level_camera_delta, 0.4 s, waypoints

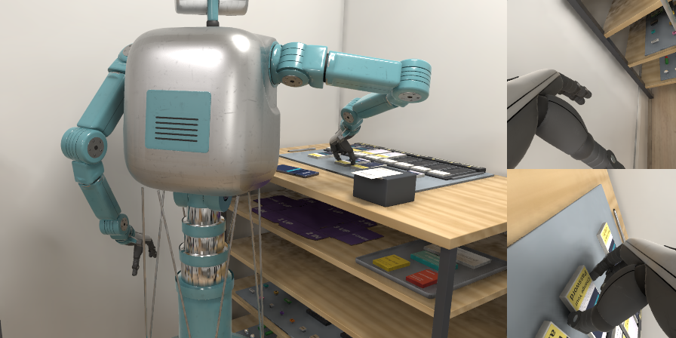R 323 337 1619, 36 91 22, -52 0 86, 34, tips 15 12 124, 15 80 125, 7 43 73. L -360 668 1489, 5 99 13, -33 14 -93, 96, tips 15 12 123, 21 -106 124, 4 -106 125. Base. Camera 1200, 0 22 97, 100 -1 0

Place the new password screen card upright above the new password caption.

R501489500500500500484t501513499i501489499m500500495 L500500500m500500500 B500500500
